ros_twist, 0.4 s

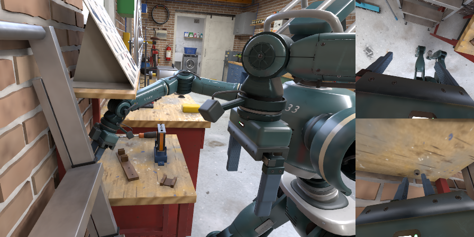R 671 -144 44, 45 20 -87, -52 85 -7, 34. L 321 266 227, 0 0 -100, 0 -100 0, 110. Base. Camera 493 573 444, -15 -94 -32, -99 13 6

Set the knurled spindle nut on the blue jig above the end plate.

right_twist: {linear: {x: 0.030, y: 0.028, z: -0.015}, angular: {x: 0.11, y: 0.11, z: -0.58}}
right_gripper: {position: 0.034}
left_twist: {linear: {x: 0.000, y: 0.000, z: 0.000}, angular: {x: 0.00, y: 0.00, z: 0.00}}
left_gripper: {position: 0.110}
cmd_vel: {linear: {x: 0.000, y: 0.000}, angular: {z: 0.000}}
